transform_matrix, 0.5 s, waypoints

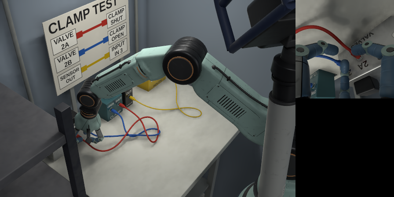R 600 241 63, 26 2 -97, 89 39 24, 27, tips 0 -21 133, 19 11 133, -18 11 133. Base. Camera -191 727 954, 55 -57 -62, -72 -70 0
matrix: -0.385 0.887 0.257 0.600 0.920 0.392 0.023 0.241 -0.080 0.245 -0.966 0.063; gripper: 0.027; thumb: 0.000 -0.021 0.133; index: 0.019 0.011 0.133; middle: -0.018 0.011 0.133
base: 0.000 0.000 0.000

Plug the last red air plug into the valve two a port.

matrix: -0.448 0.886 0.120 0.524 0.892 0.451 0.005 0.234 -0.050 0.109 -0.993 0.139; gripper: 0.026; middle: -0.018 0.010 0.133
